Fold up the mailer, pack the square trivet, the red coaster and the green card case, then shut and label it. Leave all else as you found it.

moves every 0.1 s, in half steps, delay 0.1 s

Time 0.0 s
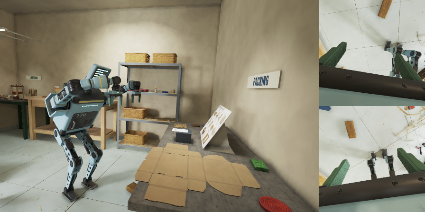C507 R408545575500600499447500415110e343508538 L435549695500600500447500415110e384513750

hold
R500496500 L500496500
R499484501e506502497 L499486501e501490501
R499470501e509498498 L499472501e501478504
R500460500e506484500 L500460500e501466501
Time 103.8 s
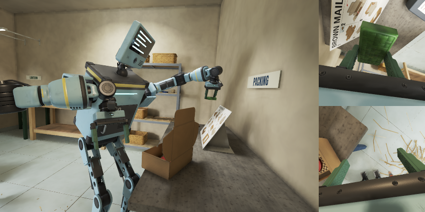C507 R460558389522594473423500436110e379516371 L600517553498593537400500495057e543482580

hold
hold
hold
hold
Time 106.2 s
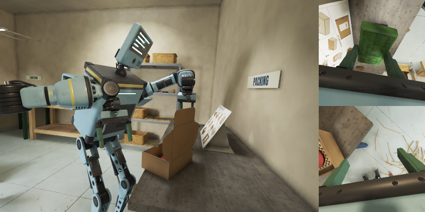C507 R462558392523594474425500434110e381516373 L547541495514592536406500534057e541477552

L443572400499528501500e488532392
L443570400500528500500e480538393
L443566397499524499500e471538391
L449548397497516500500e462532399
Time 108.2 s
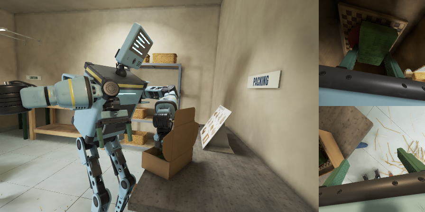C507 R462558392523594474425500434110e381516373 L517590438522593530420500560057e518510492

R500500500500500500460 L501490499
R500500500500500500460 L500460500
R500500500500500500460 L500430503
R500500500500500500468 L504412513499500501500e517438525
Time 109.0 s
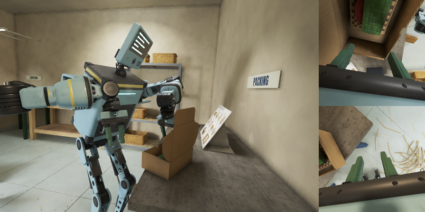C507 R462558392523594475425500434040e381516373 L521565448520595525420501560078e527494503

R557488521518530502500 L561450599477498519500e576474656
R587480529528548501500 L577444584469500526500e562488665
R603474535534560501500 L586438565463500528500
R598464524537564502500 L592424535460500531500
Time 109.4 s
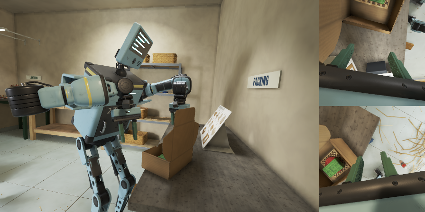C507 R476555397517597485410509458040e396516372 L535553467505600506420500560078e542487535

R579458503540564502500 L592416508462500530500
R551450475538564500500 L576432482466500525500
R532444455538564500500 L558456463472500520500e503512500
R526442446538564500500 L536490448480500513500
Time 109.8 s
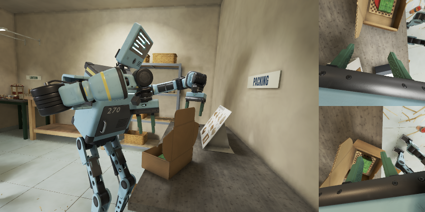C507 R491545396513599507401512509040e413515375 L553538468484596479420500560078e546491555

R529448452535560500500 L515514443488500508500
R544472468530552500500 L505518458
R556498487523540501500 L501510480497500500500
R554516502515526502500
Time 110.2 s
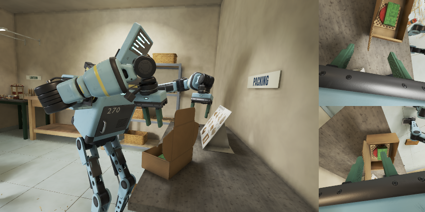C507 R499537387519595525414504551040e416513376 L557539458479593472420500560078e547494548

R544518509508516500500
R525512507504508499500
R508504500
hold
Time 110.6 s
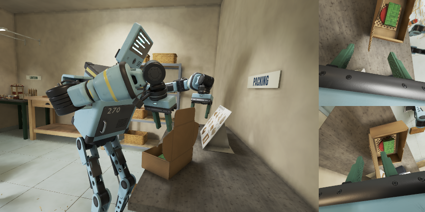C507 R507540389522593529420500560040e423514378 L557539458479593471420501560078e547494548

hold
R503516506 L497516494500500500462
R505534509 L496534490
R509550513 L492550486
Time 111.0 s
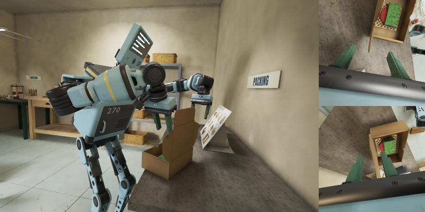C507 R507542389522593529420500560040e423515378 L556542457479593471420501560066e547495548

R511558517 L491558484
R509554519 L491554484e500516489
R507540513 L495542488e500512489
R503520506 L497520494
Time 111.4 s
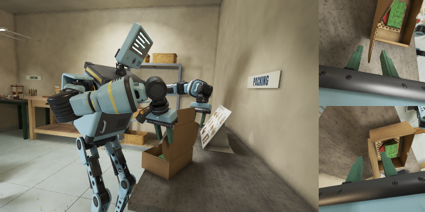C507 R510553393522593529420500560040e423520379 L555553454479593471420501560040e547500545

R501510501
hold
hold
R500500500500500500460 L500500500500500500460
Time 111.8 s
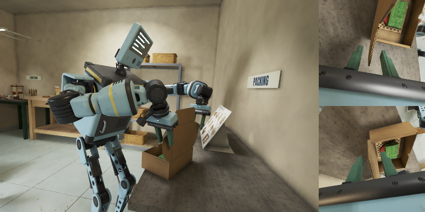C507 R510555393522593529420500560040e423522379 L554555453479593471420501560040e548501545

hold
hold
hold
hold
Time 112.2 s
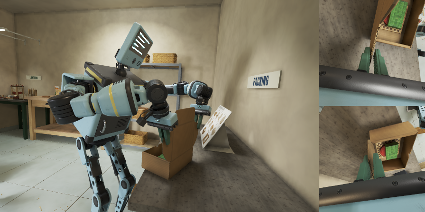C507 R510555393522593529420501560003e423522379 L554555453479593471420501560004e548501545

hold
R499500501500502500500 L500500500500498500500
R497500503500512500500 L496500501500488500500
R495500507500526500500 L491500502500474500500
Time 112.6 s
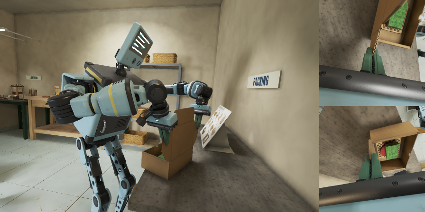C507 R510555393522593528421501561002e423522379 L554555453479593471419501559002e548501545

R492500512500544500500 L486500505500456500500
R489500518501558501500 L481500503500442500500e499474528
R489500521501562501500e471492489 L479500503501438501500e496468520
R491500522501564501500e479490492 L477500502501436501500e494468511
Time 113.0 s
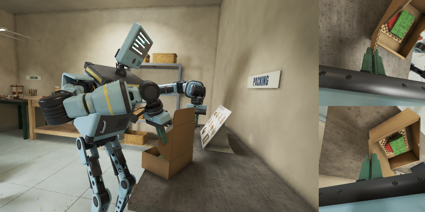C507 R508555396531593519447501585002e417522377 L551555455491593465404501527002e548498550

R493500522501566501500 L477500499500434500500e493468501
R498500524501566501500 L478500496500434500500e491466487
R499500523501566501500 L478500493501434501500e488464478
R501500521501564501500 L478500493501434501500
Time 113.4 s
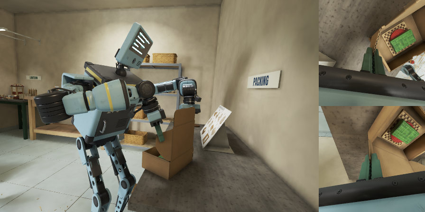C507 R506555400537593502494501600002e414521376 L547555455508593465402500478002e546491551

R503500521501564501500 L481500491500436500500
R506500519503566503500 L484500488501436501500
R509502519501566501500 L485500487500434500500
R508502517500564500500 L486500488499436499500e480476448
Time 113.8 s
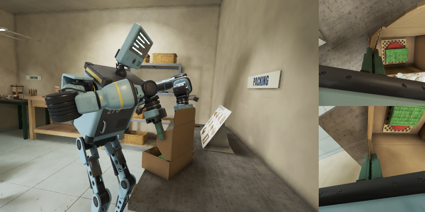C507 R507555405533593485541500591002e421520378 L542555452523593473424500435002e543485542

R498506518496550493500 L483504496493450493500e482478462
R489512518489536483500 L480510505485464484500e487482480
R478522517481518474500 L477520516477482472500
R471526516475502466500 L476524524475496464500
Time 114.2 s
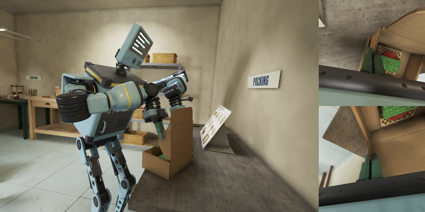C507 R507556409536588468568499574002e428521381 L538556452540588475449499414003e540481534

R467532514472496463500 L478530526473504459500
R471534513473496465500 L481532523475504461500
R478528509478498474500 L487526518481502471500e500520473
R483520505487500482500 L492518512488500481500
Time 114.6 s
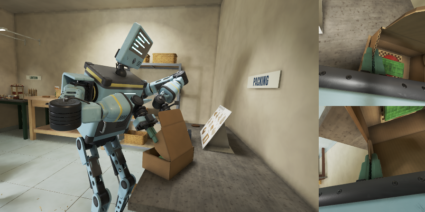C507 R502562413558567453564497577002e421528379 L533562456561567457445497417003e540483532

R489518502491500487500 L495514510491500484500
R490516507491498487500e499494499 L497516511491498484500
R490516507491498487500e517442495 L495516510491498484500e504532480
R491516508492498488500e541396500 L495514510492500486500e508538485
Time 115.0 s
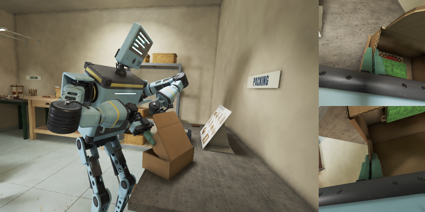C507 R500565414566555448563498578002e420530379 L531564457567555451443497418002e539487527

R488516505493498490500e557370518 L497514508493500487500e509542489
R488516505493498490500e572366540 L498512507493500487500
R489514497495500491500e566392551 L498510507495500488500
Re537440534 L500508506
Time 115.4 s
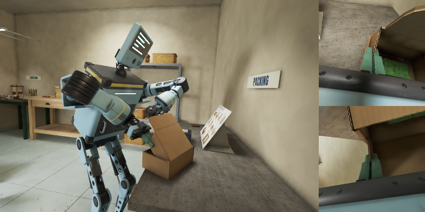C507 R498567416571544446561498579002e433505383 L530567459572545447442497419002e540494524

R495504494501502499500
hold
hold
L498504507501496504536
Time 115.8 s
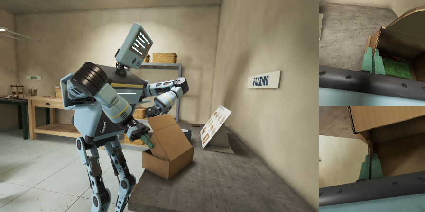C507 R498568415572543446561498579002e438497388 L529567459572544446441498419002e540496522

L490510512505496509500
L466520525513498520500
L452526536520500528500e508498514
R499502501501500501500 L467522541520502528500e511488530
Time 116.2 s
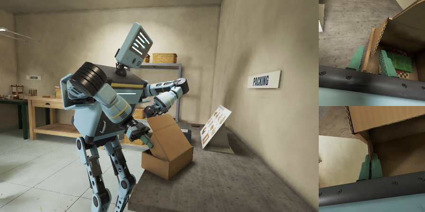C507 R498568415572543445562498579002e437497388 L525570463568554451443497418038e541496523

L495512542519500526500
R500502500 L526502549516500532500
L543500556512502543500e524472644
L545486543499500555500e514474669
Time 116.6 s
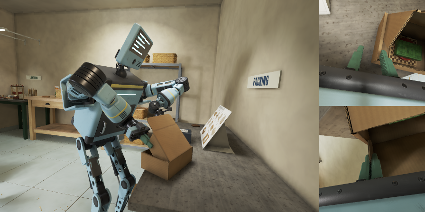C507 R497568415572543445562498579002e437497387 L525573473553574459443495418038e544493537

L537476523486500565500e503508671
L526474511479500566500e494534650
L525468504476498566500e488546625
L511468498476496566500e491562590
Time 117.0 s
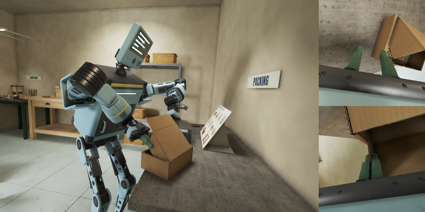C507 R497568415572543445562498579002e437497388 L533567478515586450453462420038e546493572

L496468493476496568500e490578566
L486464488474498573500e491584546
L482464487474498573500e492576529
L482460484473498574500
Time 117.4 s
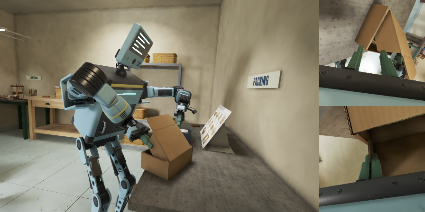C507 R497568415572543445562498579002e437497388 L532560476474572435484431430038e543509588

L479460484473498574500
L482456484474498575500
L484456485473498577500
L481460482474498570500
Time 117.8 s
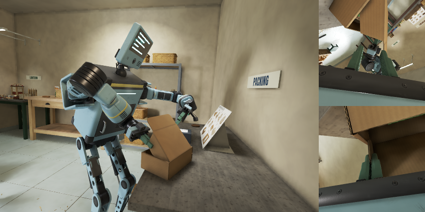C507 R497568415572543445562498579002e437497388 L529550473446534423528421445038e542521590

L477468478481498556500e491568487
L472476469484500542500e488578478
L465488456492500524500e493570466
L460494447497500508500e497552459
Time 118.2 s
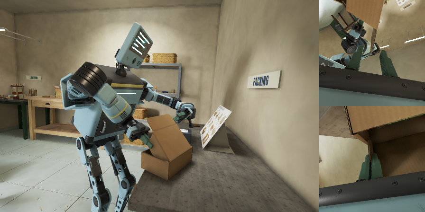C507 R497568415572543445562498579002e437497388 L525544468440502420557431456038e540535587

L464496455e499536463
L476500468e498524472
L489502485
hold
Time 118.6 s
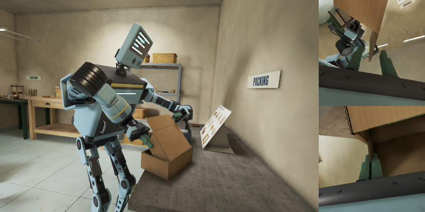C507 R497568415572543445562498579002e437497388 L518543459440500420558432456038e539544580

hold
R499504501501500501540 L500500500501500501462
R494506505504500504540
R477516519512500513540
R460520531517500522539e490496495
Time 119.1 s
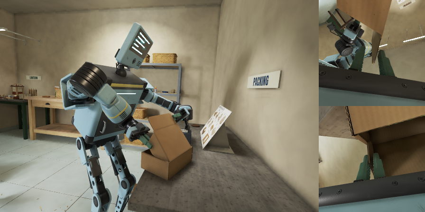C507 R497568415571545446562498579016e437497388 L518543459440500420559432456023e539544580

R453522529520500525500e485488492
R455518517520498525500
R457512483520498528500
R460500453521494529500e382486448
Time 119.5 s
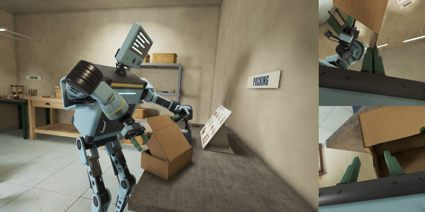C507 R488573421562563453562498579055e433495385 L518543459440500420559432456002e539544580

R467490443518478532500e352498446 L500502500499500499500e497508500
R480480448513462532500e367482468 L497504500495500494500e494518500
R492472461507452529500 L496508501488500484500e489530500
R501466469505450526500 L496510504478500474500e482538498
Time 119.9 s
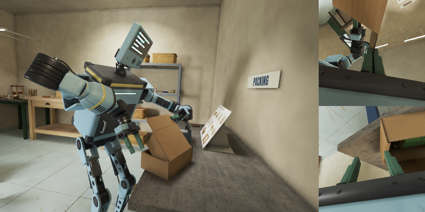C507 R480571410550582471549501587055e406492376 L518544459440500420557430457002e539546580

R507466478505448526500 L496514504473500465500e480538499
R513458485503448524500e483464511 L494516505468500459500
R516450491503450524500e494490503 L494518505467500455500
R519442497505448526500e509508498 L496520504464500452500
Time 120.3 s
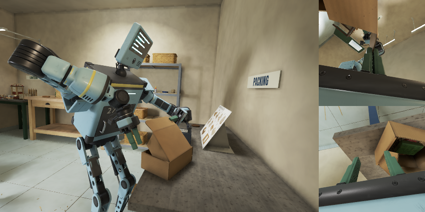C507 R482563405541591491513504599055e396483377 L517546460440500420538412472002e535553580

R521436502506442527500e530502503 L496522501461500449500
R525432510506438530500e553488511 L496526501460500445500
R530434518506438530500e573478520 L499526501457500442500
R542454543505444526500 L501526499456500440500
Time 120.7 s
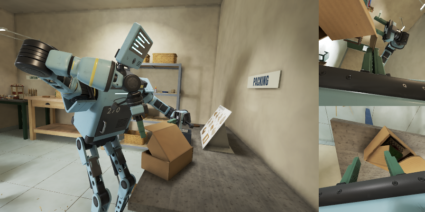C507 R486549405521597508471499596055e402482378 L516551461440500420502400499002e531559580

R556482573503454521500 L503526497457500442500
R568500595502460520500 L503524497463500447500
R571508603503464519500 L504518499471500459500
R571512606502464517500e626512577 L504510499481500474500
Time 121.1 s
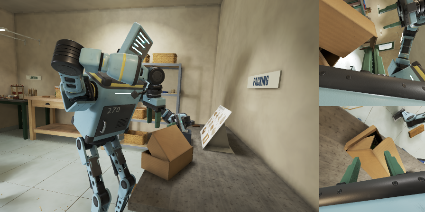C507 R498543419499599515440488579055e426480387 L516556461440500420462412529002e526566577

R569514605504466516500e617514588 L501504499
R554522589502472511500
R534532561501482507500
R514538533501490504500
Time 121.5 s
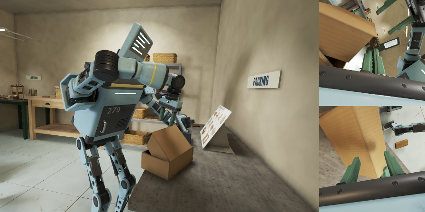C507 R512546440483597515424478562055e450483404 L517558460440500420453420536002e524568576

R501534513
R496522504
hold
R500500500
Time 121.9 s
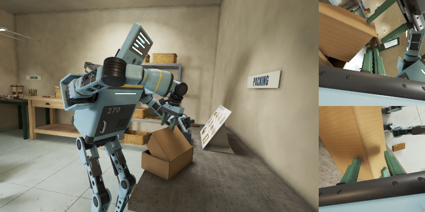C507 R514553445481597515422476558055e454488407 L517558460440500420453419536002e524568577

hold
hold
Le514482506
Le528464512
Le532456514
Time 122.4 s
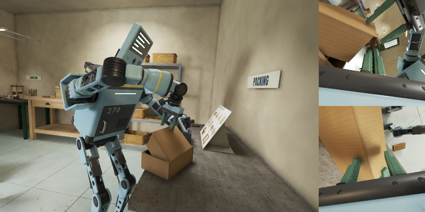C507 R514553445481597515422476558055e454488407 L516558460440500420453419536002e526567577

L500502500500500497500e531456513
Le529456508
L501500501500500497500e528456507
L501500501e525456504
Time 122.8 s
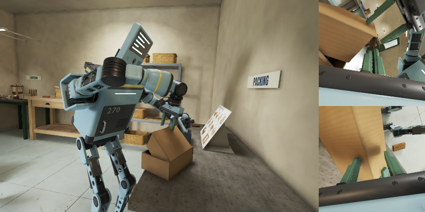C507 R514553445481597515422476558055e454488407 L516558460440499420453420536002e532558580

Le524458502
Le521460499
Le521460499
R500500500 Le517468498
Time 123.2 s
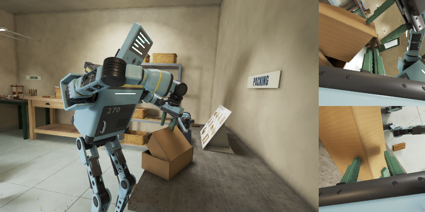C507 R514553445481597515422476558055e454488407 L516558460440499420452420536002e537549580

hold
hold
hold
L500500500501500499524
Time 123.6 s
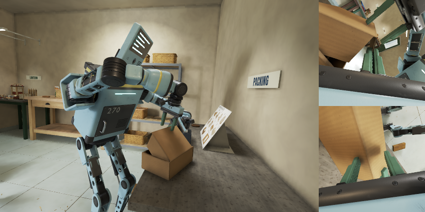C507 R514553445481597515422476558055e454488407 L516558460440499420452420536002e539545580

R500502497 L499496501508500509500
R500504494 L497492503516500520500e498500504
R500506494 L498490507524500532500e494504508
R500504494 L504486516530500538500e494502514
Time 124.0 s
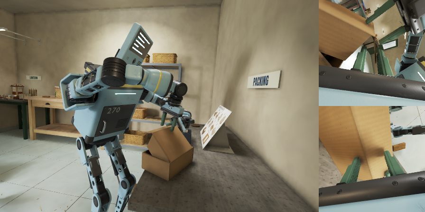C507 R514554445481597515422476558055e454488407 L516557461440500420459414531026e539545580

L520486533526502531500e493496528
L536492545518504519500e490496531
L550500530509510492500e498500504
L551508502501518469500e509508465
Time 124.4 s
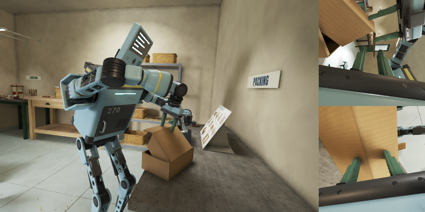C507 R514554444481597515422476558055e454488406 L520554467439501421479403515026e537545586

L551516472496524449500e520508430
L551522458494528437500e526492411
L553524454493530433500e528478406
L556522454493530433500e527468408
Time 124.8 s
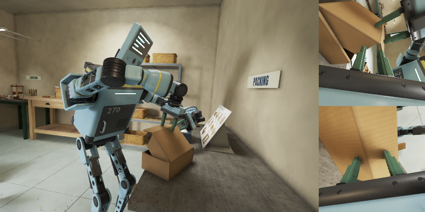C507 R514554444481597515422476558055e454488406 L532558464431523431451416522026e541545573

L554524456493530433500e521464413
L557522456493528433500e513460417
L560522453493528433500e509458421
L560522453491528435500e505460425
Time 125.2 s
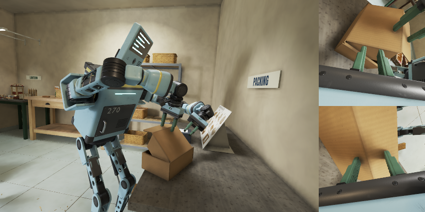C507 R514554444481597515422476558055e454488406 L544563454436553444423450541026e545538553

L554526453493526439500
R500500500499500499500 L543528452494524443500
R499504501496500496500 L512544451496516463500
R499506501492500488500 L481556450497506481500
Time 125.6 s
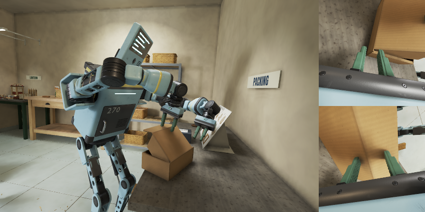C507 R514554444481597514422476558055e454488406 L556568443455576452420490559026e545531538

R500512500485500478500 L462558456499500493500
R501518499477500469500 L459550464
R504526496473500465500 L470532479500500500500
R507532493473500465500 L482516495
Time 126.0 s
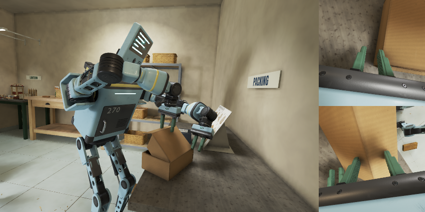C507 R513556444496600504420495560056e451483405 L550579434461579453421498562026e542536531

R510536493479500471500 L487508501
R510538493483500478500
R504540496481500477500
R497540500480502475500e510478529
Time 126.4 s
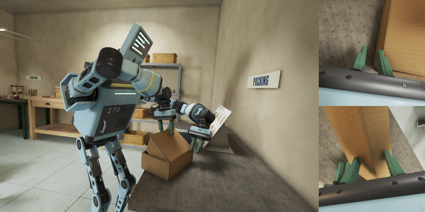C507 R515564443517598487422522558056e450479406 L548580433461579452421498561025e541536531

R490538507485500478500
R487532509492500488500
R488528511505500509500
R490524509519500526497
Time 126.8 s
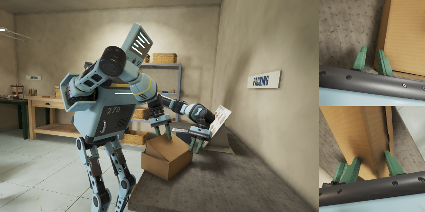C507 R513571445531592478426538555056e452477411 L548581433461579452421498561025e541537531

R493518507523500531500
R494512505519500523500
R497506503511500515500
hold
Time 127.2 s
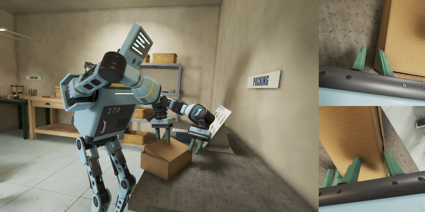C507 R511575446514599490421517559053e453483407 L547581433460579453421497562026e541537531

R499502501501500501500
R499502501501500501503
R500502500501500501500
hold
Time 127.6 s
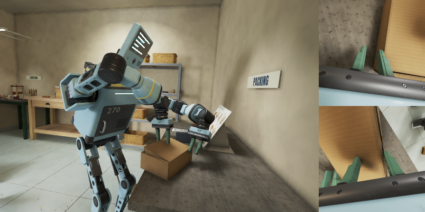C507 R511575446512599492421514559055e453484407 L547581433460579453421497562026e541537531

hold
R500504500504500507500
R497506500511500515500
R497510500517500522500
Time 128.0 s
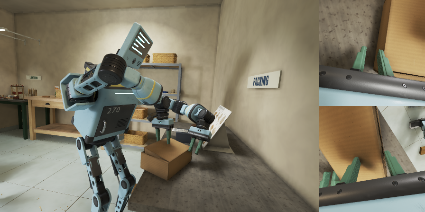C507 R510575446508599494420510559056e453485406 L547581433460579453421497562026e541537531

R494512500519500526500
R494516500516500523500
R496516501512500516500
R497516500508500509500
